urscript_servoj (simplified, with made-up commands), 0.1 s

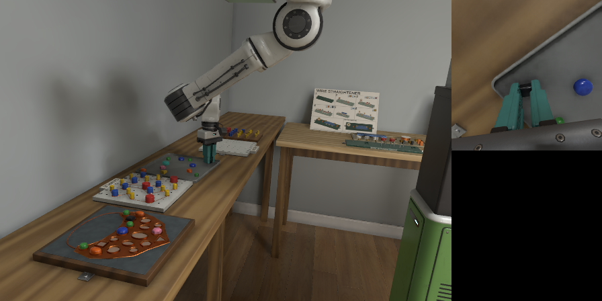R joints 0 55 88 80 -55 -86 -51, 651 -368 20, 0 0 -100, 49 87 0, 16. Torso joints 542. Base. Camera 279 904 431, 22 -94 -27, -97 -25 5
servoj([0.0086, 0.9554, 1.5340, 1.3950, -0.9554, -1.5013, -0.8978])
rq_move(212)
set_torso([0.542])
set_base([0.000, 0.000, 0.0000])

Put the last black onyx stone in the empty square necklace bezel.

servoj([0.0015, 0.9663, 1.5258, 1.4204, -0.9639, -1.5241, -0.9064])
rq_move(254)
set_base([0.000, 0.000, 0.0003])
